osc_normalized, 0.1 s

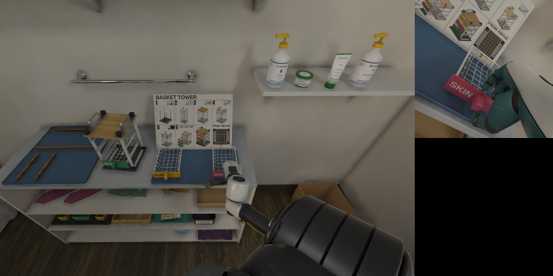R 383 -494 48, 25 -23 -94, 69 -64 34, 28, tips 15 17 124, 15 77 125, 7 43 74, -10 40 66, -22 39 60. Base. Head -43 43. Camera 50 -62 786, 54 -50 -68, -68 -73 0

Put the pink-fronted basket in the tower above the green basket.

[0.000, 0.000, 0.000, 0.000, 0.000, 0.000, 0.42, 0.000, 0.000, 0.000, 0.000, 0.000, 0.000, 0.000, 0.000, 0.000, 0.000, 0.000, 0.000, 0.000, 0.000, 0.000, 0.000, 0.000, 0.000, 0.000, 0.000]
